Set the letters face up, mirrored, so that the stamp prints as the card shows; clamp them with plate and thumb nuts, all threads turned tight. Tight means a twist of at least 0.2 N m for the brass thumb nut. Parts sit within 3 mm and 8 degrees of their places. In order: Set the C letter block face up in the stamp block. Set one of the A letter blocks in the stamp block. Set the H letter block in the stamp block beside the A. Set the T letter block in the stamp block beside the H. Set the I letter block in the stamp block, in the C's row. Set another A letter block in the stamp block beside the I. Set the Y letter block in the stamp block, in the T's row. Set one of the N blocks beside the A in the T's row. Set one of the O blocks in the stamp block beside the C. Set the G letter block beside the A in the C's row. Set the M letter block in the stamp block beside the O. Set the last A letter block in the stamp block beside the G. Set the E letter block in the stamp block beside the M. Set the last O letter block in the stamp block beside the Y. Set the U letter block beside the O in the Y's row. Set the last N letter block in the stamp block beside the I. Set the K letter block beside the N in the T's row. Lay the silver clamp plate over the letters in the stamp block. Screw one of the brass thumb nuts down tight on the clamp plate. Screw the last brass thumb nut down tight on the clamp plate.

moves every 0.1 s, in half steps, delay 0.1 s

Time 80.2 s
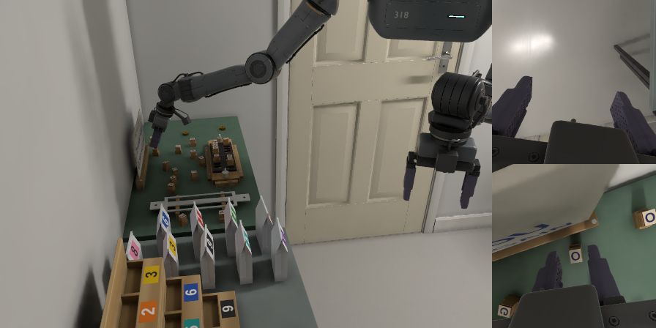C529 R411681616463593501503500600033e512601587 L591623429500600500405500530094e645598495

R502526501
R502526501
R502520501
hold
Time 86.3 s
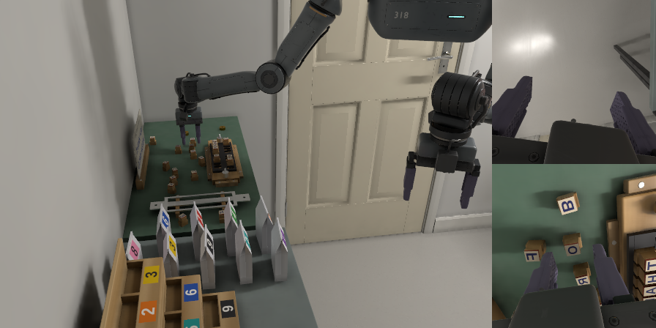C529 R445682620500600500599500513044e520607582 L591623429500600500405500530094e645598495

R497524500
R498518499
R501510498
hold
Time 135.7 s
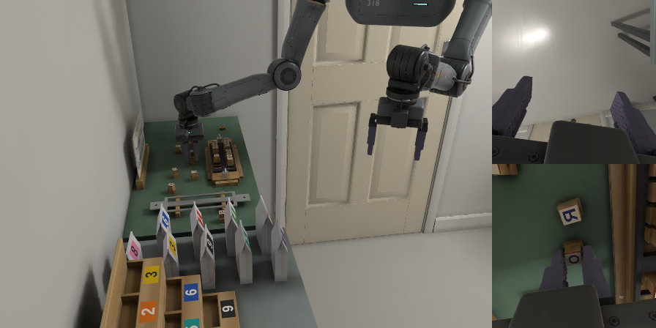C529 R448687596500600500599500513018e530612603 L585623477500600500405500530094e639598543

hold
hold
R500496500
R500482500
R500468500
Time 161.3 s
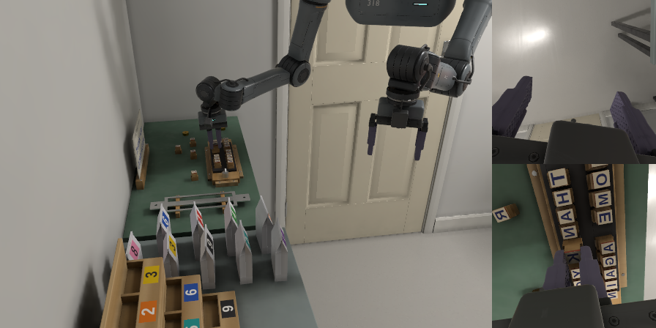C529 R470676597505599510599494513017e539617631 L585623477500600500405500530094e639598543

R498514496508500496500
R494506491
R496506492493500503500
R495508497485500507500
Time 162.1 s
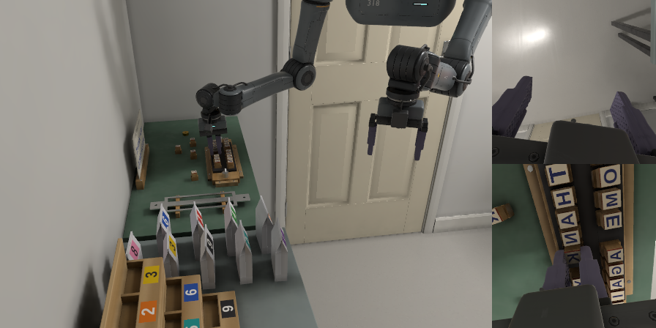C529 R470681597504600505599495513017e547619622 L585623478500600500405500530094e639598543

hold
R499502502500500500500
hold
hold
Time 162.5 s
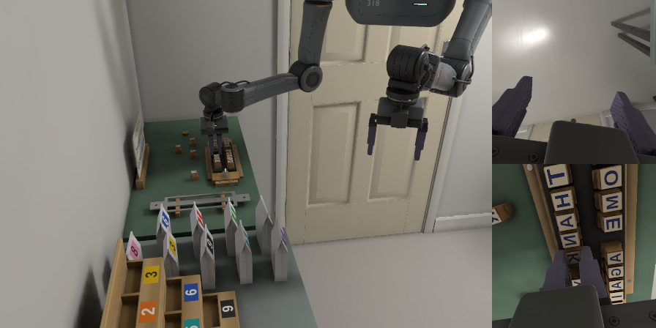C529 R470681597500600500599500513017e549619620 L585623477500600500405500530094e639598543

R499502502500500500511
hold
hold
R499502502500500503500
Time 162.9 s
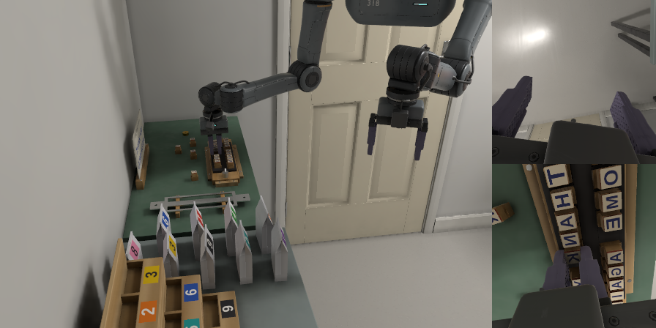C529 R470681597501600500599499513017e549619620 L585623477500600500405500530094e639598543

hold
hold
R499496502
R499484502
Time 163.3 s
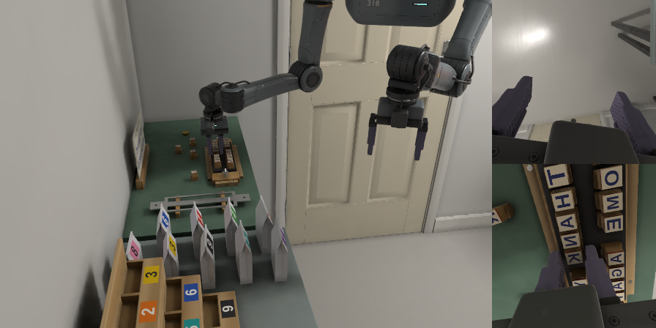C529 R470682597500600500599500513028e549619619 L585623477500600500405500530094e639598543

R500472500500498500500
R499470487500490500500
R496476470500482500500
R493484444498466499500
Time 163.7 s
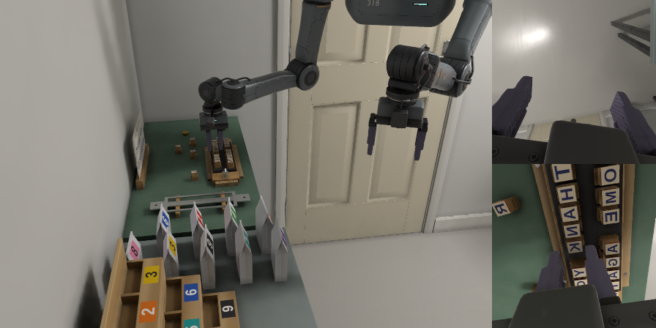C529 R469676595500600500598500518028e547619624 L585623477500600500405500530094e639598543

R491488423500448500540
R490492407500440500540
R490496404500436500540
R489498401500434500540
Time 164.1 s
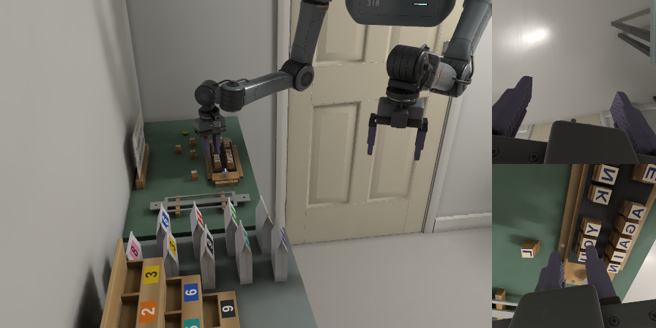C529 R467674578500600500584500554029e542618620 L585623477500600500405500530094e639598543

R489500401500434500540
R488502400498436499540
R489502401498436499529
R489504401499434502500
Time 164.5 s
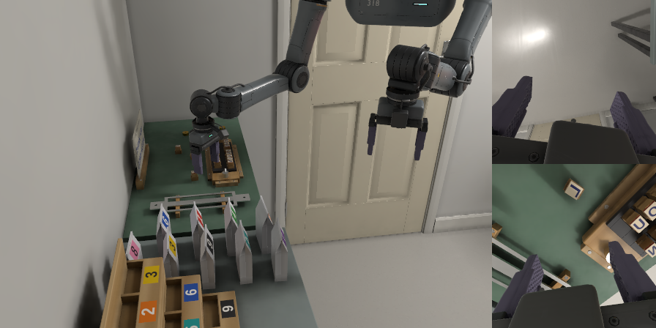C529 R465674556501600501547499588087e537616608 L585623477500600500405500530094e639598543

R490506404499436502500
R489510411498442499500
R490512424498450499500
R494512447499464502500
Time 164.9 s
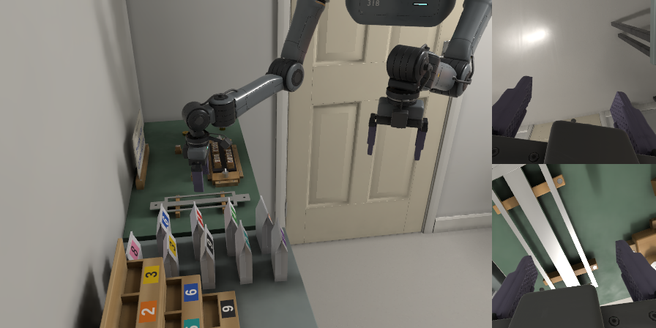C529 R463676536501600500502499600094e531610594 L585623477500600500405500530094e639598543

R497514466499478502500
R499510484
hold
R500500500500500500500
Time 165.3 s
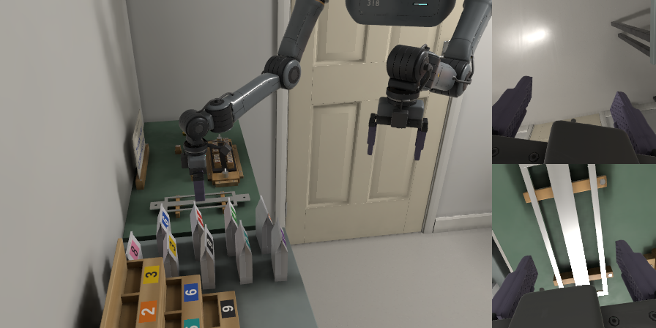C529 R462678529500600500488500599094e527606588 L585623477500600500405500530094e639598543

hold
hold
R500520500
R499540502
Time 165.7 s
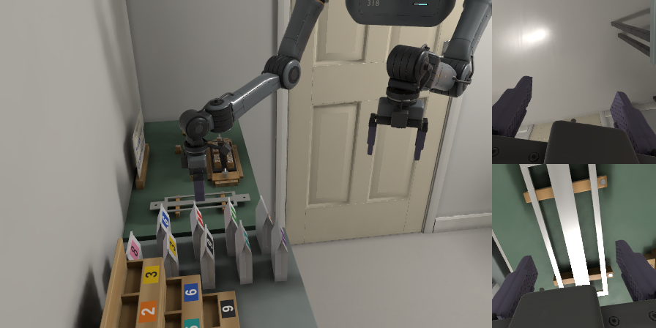C529 R462678529500600500487500599094e527606588 L585623477500600500405500530094e639598543

R500544500
R498536499
R500528500
R500522500
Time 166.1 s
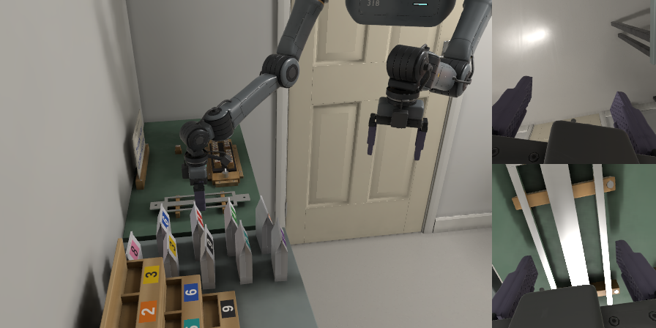C529 R462688529500600500487500599094e526604586 L585623477500600500405500530094e639598543

hold
R500504500
hold
R500500500500498500476
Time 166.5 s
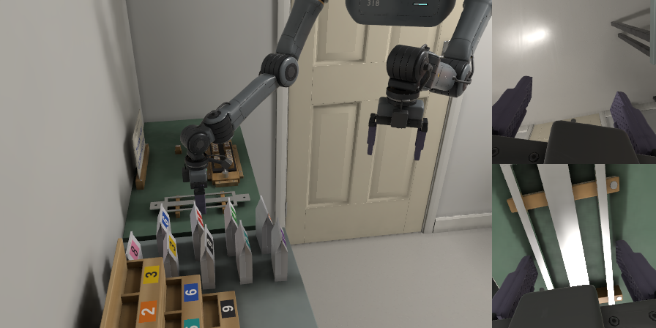C529 R462690529500600500488500599094e525603585 L585623477500600500405500530094e639598543

hold
hold
hold
hold
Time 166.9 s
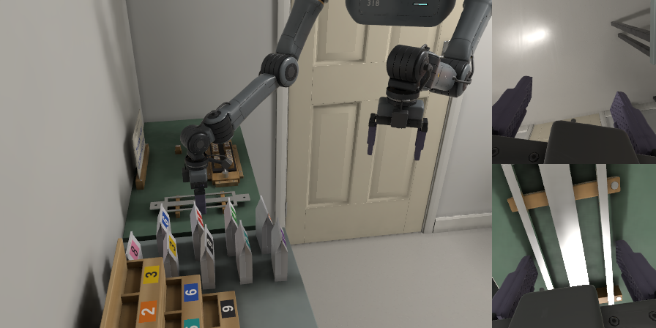C529 R462690529500600500487500599093e525603585 L585623477500600500405500530094e639598543

hold
hold
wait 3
R500480500
R500458500
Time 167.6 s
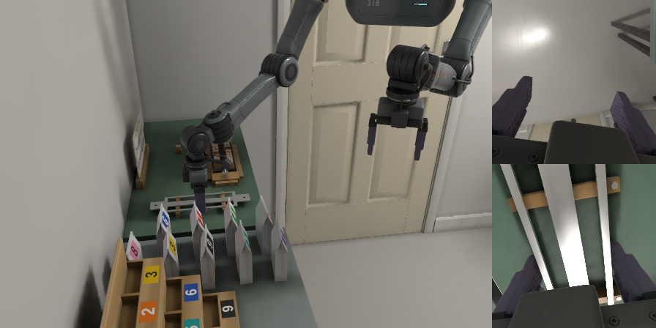C529 R462690529500600500487500599080e525603585 L585623477500600500405500530094e639598543

R500446500
R499440502500502500500
R502452514500510500500
R506470529500518500500
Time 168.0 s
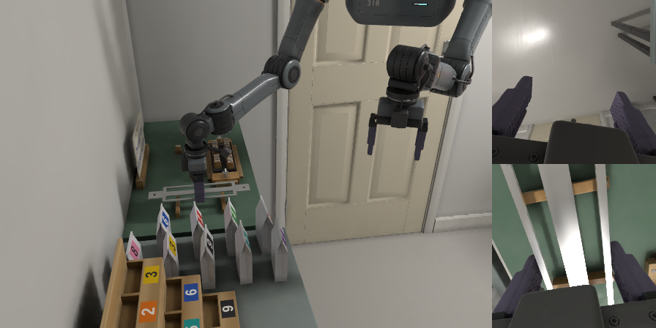C529 R462681529500600500487500599080e527606588 L585623477500600500405500530094e639598543

R512484555500534500500
R514488576500550500500
R515492589501556498500
R517494590501558498500
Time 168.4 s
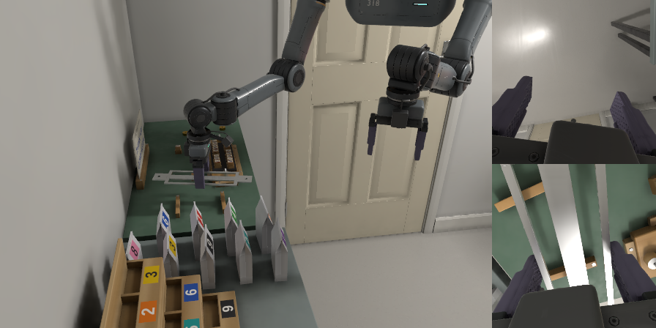C529 R464674540499600500513500599080e532612597 L585623477500600500405500530094e639598543

R517496590500558500500
R517500590500558500500
R515500592501558498500
R517500590501558498500
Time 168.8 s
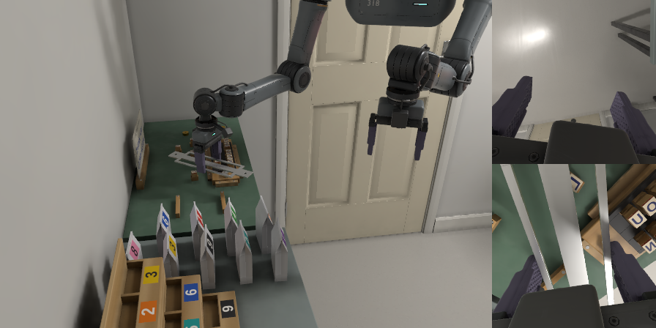C529 R467673558500600499550501587080e539617611 L585623477500600500405500530094e639598543

R517502590500558500500
R517504590500558500500
R517506590503558500500
R516508588503556500500
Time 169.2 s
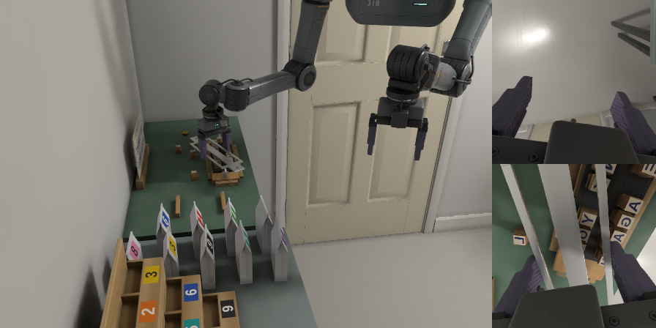C529 R471673581500600499586501552080e545619623 L585623477500600500405500530094e639598543

R514510576500548500500
R511514560500538500500
R506520533501522498500
R501522513500508500500
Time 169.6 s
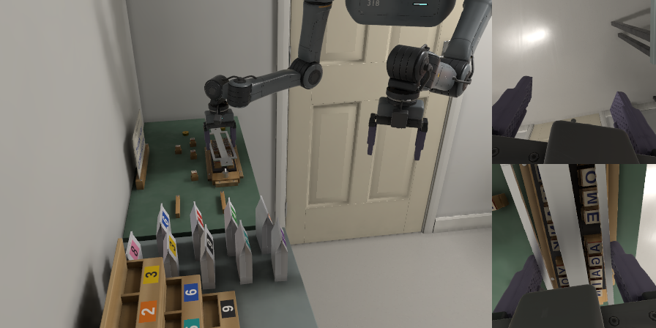C529 R475676598500600500599500517080e551619628 L585623477500600500405500530094e639598543

R500514503500502500500
hold
hold
hold
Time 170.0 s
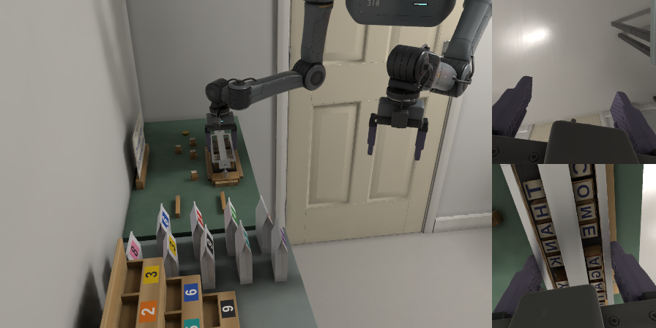C529 R475679599500600500599500513080e553620626 L585623477500600500405500530094e639598543

R498502499
R498504499500498500500
R500506500
R500510500
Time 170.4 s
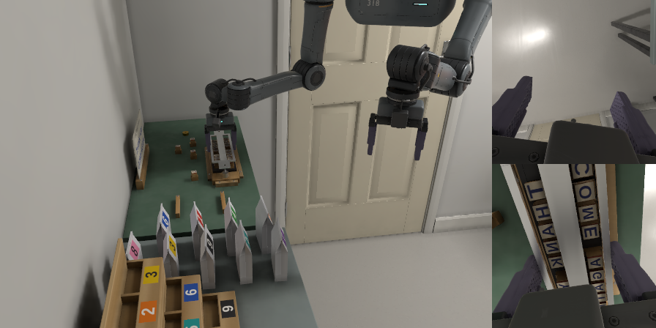C529 R475679600500600500599500513080e553620625 L585623477500600500405500530094e639598543

R500510500
R500508500
hold
hold
